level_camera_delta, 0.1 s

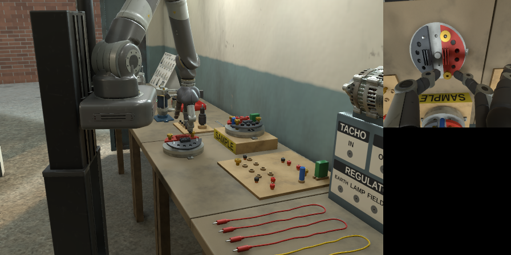R -17 449 1510, 0 100 -1, -23 1 97, 30, tips 0 -28 176, 30 125 157, 0 26 178, -30 124 157. Base. Camera 1353, 0 29 96, 100 1 0

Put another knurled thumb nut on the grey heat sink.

R515513505501490500501t500500500i500500500m500500500r500500500 B500500500
